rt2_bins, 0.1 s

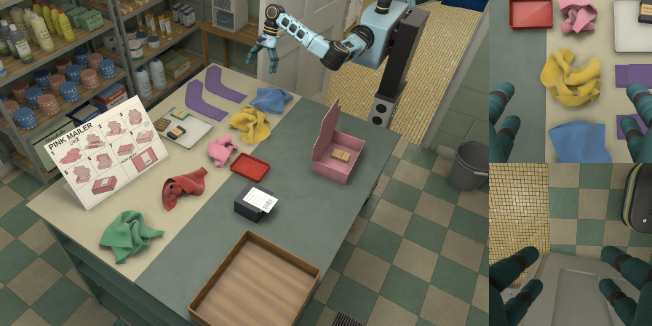R 80 -586 72, 0 0 -100, -5 100 0, 57, tips 18 -37 131, 19 36 131, -19 37 131, -19 -37 131. L 356 588 323, 0 43 -91, 100 0 0, 104, tips 19 60 131, 19 -60 131, -19 -60 132, -19 60 131. Base. Camera -377 1832 1233, 38 -57 -73, -83 -55 1

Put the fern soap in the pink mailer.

0 128 128 128 128 128 128 124 128 128 128 128 128 128 128 128 128 128 128 128 128 128 128 128 128 128 18 128 128 128 128 128 128 128 128 128 128 128 128 152 128 128
